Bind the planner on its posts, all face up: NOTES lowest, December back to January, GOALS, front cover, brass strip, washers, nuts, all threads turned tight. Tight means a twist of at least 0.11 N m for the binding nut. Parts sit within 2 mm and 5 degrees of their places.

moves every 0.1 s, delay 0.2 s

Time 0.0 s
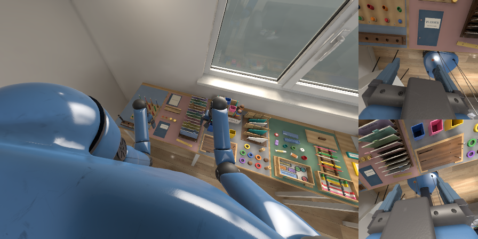C559 R549676338500600500589500455094e550641261 L442697355500600500589500455094e453652277

hold
R502500504501496501500 L505495502502500499500
R504500510504491502500 L512489505504499499500
R506500516506486503500 L519482508507498498500
R509500519506481503500 L525477511509497497500
R510498521506477503500 L529473513510497496500
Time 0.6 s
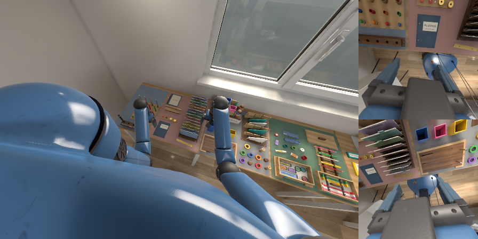C559 R551676343496600506595505471094e552640262 L449691358502600508590501457094e454652276

R511498522506474503500 L532470514511497494500
R512497524507472503500 L533468514512497493500
R512497525507472503500 L534467514513497493500
R512496524508471503500 L534466514513497493500
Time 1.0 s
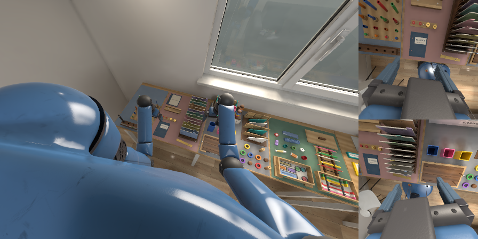C559 R555675351489599511599510506094e555637267 L461680363509597523592501461094e455652275

R513495523509471503500 L534466513512497492500
R513495522509472502500 L532467512511497492500
R512496522509473501500 L529469510510498492500
R510496520509476501500 L525474509509498493500
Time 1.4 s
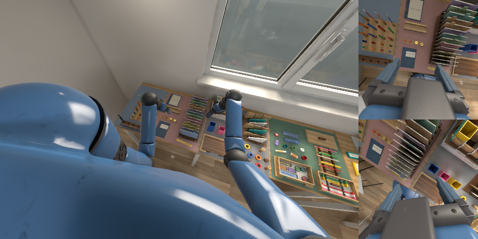C559 R561674362479596517587511549094e561631274 L476665368518590541594497465094e456652276

R510495517509478501500 L520479507507499494500
R508495514508481501500 L513486504505499495500
R507496512507486500500
R504498507505491500500
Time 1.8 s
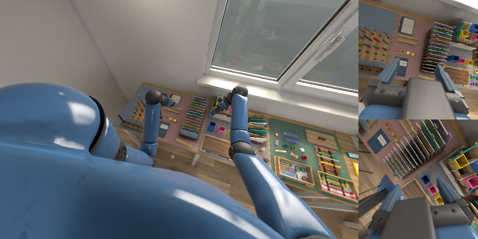C559 R565672369471594520565504576094e565625280 L485656371525583550594492467094e457652277

hold
hold
hold
B501501501
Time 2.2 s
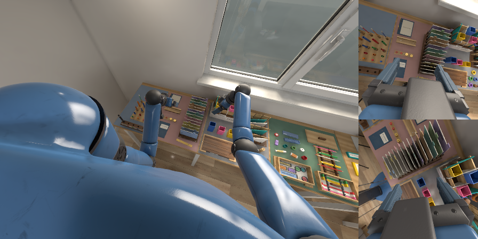C559 R567671371469593522559500581094e566624281 L485656371526582551594491467094e457652277

B504505503
B509511506
R499500502 B514517508
B517522511
B521526514
